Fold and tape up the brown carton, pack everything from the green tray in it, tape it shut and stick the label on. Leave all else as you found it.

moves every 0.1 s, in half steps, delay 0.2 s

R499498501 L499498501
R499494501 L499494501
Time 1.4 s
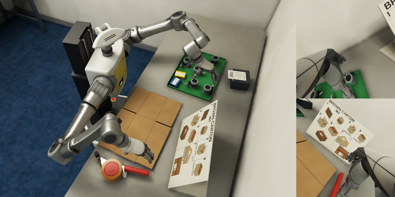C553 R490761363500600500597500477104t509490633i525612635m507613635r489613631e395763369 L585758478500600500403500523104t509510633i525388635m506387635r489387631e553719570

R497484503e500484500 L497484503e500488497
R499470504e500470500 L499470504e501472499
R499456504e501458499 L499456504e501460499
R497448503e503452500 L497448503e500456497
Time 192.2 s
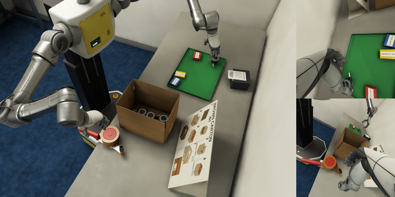C553 R440726378488598487567517572060t512513634i525589635m506589636r489589631e355704387 L602753539498590544456460580074t511494633i525404635m506404635r489403632e550665607

L570586555
L548574537
L522538516
hold
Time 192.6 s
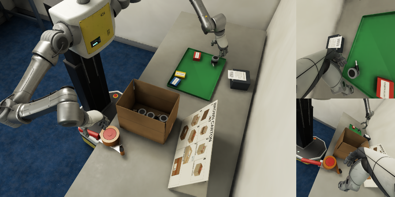C553 R440726378488598487567517572060t512513634i525589635m506589636r489589631e355704387 L620769553496590543447462576074t511494633i525404635m506404635r489403632e552673604

hold
L496498499500500498500
hold
hold
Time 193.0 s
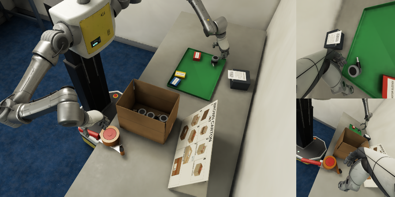C553 R440726378488598487567518572060t512513634i525589635m506589636r489589631e355704387 L623774555497590543447462576074t511494633i525404635m506404635r489403632e552676603

L500532500
L500562500
L498566502
L498554500e507534476
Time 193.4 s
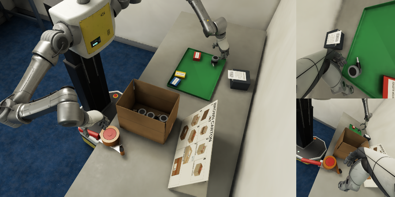C553 R441726378488598487567518572060t512513634i525589635m506589636r489589631e355704387 L623775555497590543446463576074t511494633i525404635m506404635r489403632e553678602

L498542500e506526478
L498532500
L496518501
hold
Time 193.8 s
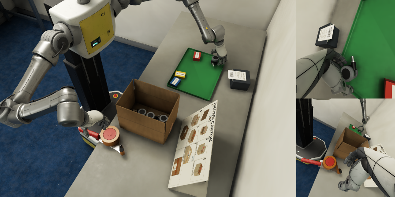C553 R441726378488598487567518572060t512513634i525589635m506589636r489589631e355704387 L623790555497590543447462576074t511494633i525404635m506404635r489403632e554685598

hold
Lt501495501i500505501m500503500r500502500
Lt501492501i500509501m500507500r500506500
Lt502490500i500511500m500510500r500509500
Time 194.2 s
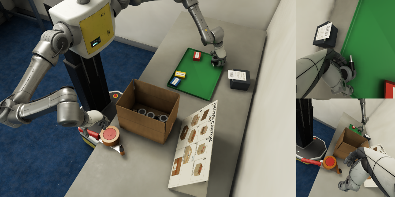C553 R440726378488598487567518572060t512513634i525589635m506589636r489589631e355704387 L623792555497590543446463576074t511494633i525404635m506404635r489403632e554687597

Lt502490500i500511500m500511500r500510500
Lt502490500i500506500m500511500r500511500
Lt500503500i500499500m500511500r500511500
Lt500501500i499502500m500500499r500507500
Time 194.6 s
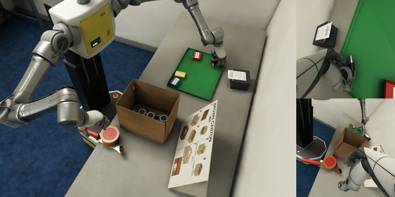C553 R441726378488598487567518572060t512513634i525589635m506589636r489589631e355704387 L623792555497590543447462576054t513485634i525414636m506414636r489412632e554687597

Lt500491499i499507499m500500499
Lt502480497i499511498m500501499
Lt502476496i499513498m500505499
L498486500t501479497m500506499
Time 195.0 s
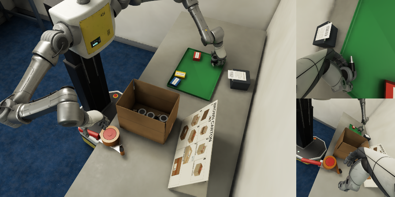C553 R440726378488598487567518572060t512513634i525589635m506589636r489589631e355704387 L623792555497590543447462576052t513485634i525415636m506419635r489422632e554687597

L498464500t501479496i499516497m500508498r500502500
L496436499500502500500t501480496
L491414498500508500500t501480496
L481400485500516500500t501480496
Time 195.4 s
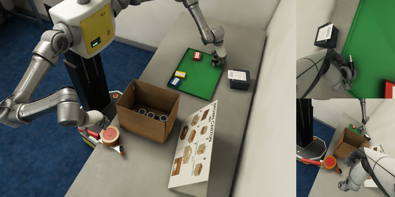C553 R441726378488598487567518572060t512513634i525589635m506589636r489589631e355704387 L623789555497590543447463576048t513481634i526415636m506419635r489423632e554685599

L462392465500526502500t501480497e490436520
L447396447500534502500t501480497e491442516
L436404435500538502500t501480497e492450510
L428414427500542502500t501480496e495460503
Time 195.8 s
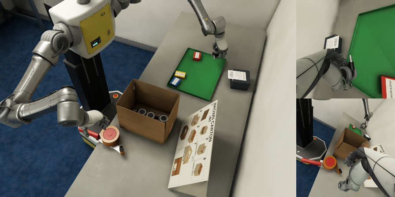C553 R440726378488598487567518572060t512513634i525589635m506589636r489589631e355704387 L620772553502590543453463580048t513481634i526415635m506420635r489424632e552673605

L421426422500544502500t501479496i498515498e497468496
L418434418498546502500t501479496e503472485
L416440417500548502500t501480496
L415444413500548502500t501480496i498516497
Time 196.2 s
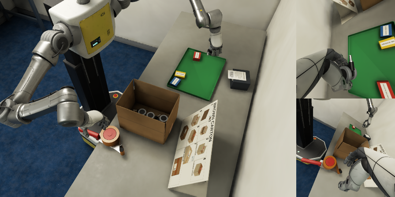C553 R440726378488598487567518572060t512513634i525589635m506589636r489589631e355704387 L605750536516590540483463591048t513481634i526416635m506420635r489424632e550663607

L413452411500550502500t501480496
L413458411500552502500t501480496
L412462409498552502500t501480496e519488443
L412470409498552502500t501480496e520490437
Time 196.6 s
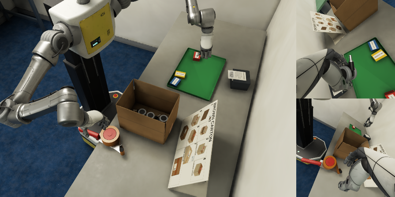C553 R440726378488598487567518572060t512513634i525589635m506589636r489589631e355704387 L590740519528590533512462592048t513481634i526415636m506420635r489424632e551659602

L413474411500552502500t501480496e522496424
L415478413500552502500t501480496e520498418
L415480411498552502500t501480496e518500415
L413486411498550500500t501480496e514502409
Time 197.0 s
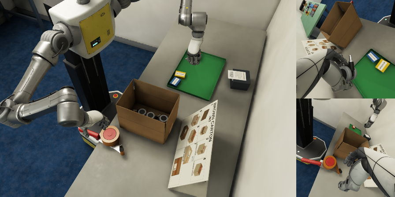C553 R440726378488598487567518572060t512513634i525589635m506589636r489589631e355704387 L570732497539590518551462577048t513481634i526415635m506420635r489424632e555657590

L413488411500550500500t501480496
L411488410500550500500t501480496
L411490412500550502500t501480496
L411492414498548502500t501480496e492508391
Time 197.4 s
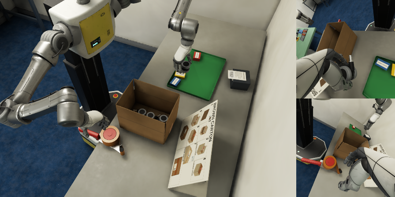C553 R440726378488598487567518572060t512513634i525589635m506589636r489589631e355704387 L551729476543590502577462552048t513481634i526415635m506420635r489424632e558657570

L411494414498546500500t501480496e486508391
L409494414498544500500t501480496e477506386
L408496416498544500500t501480496
L410496418498540500500t501480496
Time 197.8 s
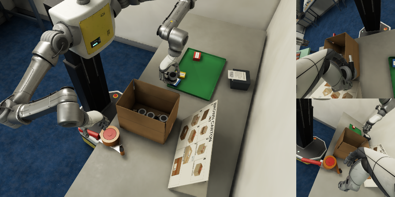C553 R440726378488598487567518572060t512513634i525589635m506589636r489589631e355704387 L534727457541590488589462525048t513481634i526416635m506420635r489424632e557658547

L408496416500538500500t501480496i497516497
L406498417500532500500t501480496e445512391
L404504417498522500500t501480496e438512396
L427504439498514500500t501480497e447510421
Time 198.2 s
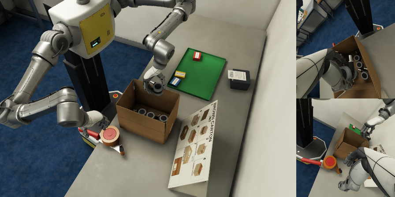C553 R440726378488598487567518572060t512513634i525589635m506589636r489589631e355704387 L511727435534590475592462492048t513481634i526415635m506420635r489424632e549661522

L466500474t501480497e474508464
L496498499t501480496e495502493
Lt501480496
Lt501479496
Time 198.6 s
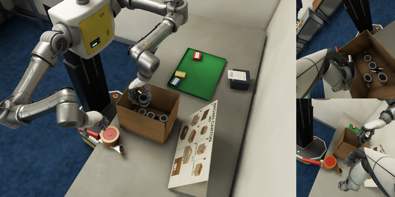C553 R440726378488598487567517572060t512513634i525589635m506589636r489589631e355704387 L496728421531591471591463480048t513482634i525416635m506420635r489424632e539662506

Lt501480496
Lt501480496
L498498500t500480496
Lt500480496
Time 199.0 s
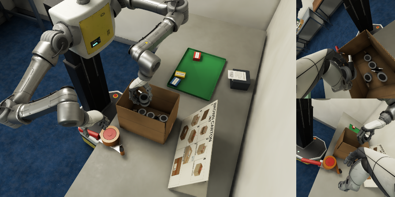C553 R441726378488598487567518572060t512513634i525589635m506589636r489589631e355704387 L497728422531590471591463481048t513482634i525416635m506420635r489424632e539662506

Lt500480497
Lt500480496
Lt500480496
L498506502t500480496
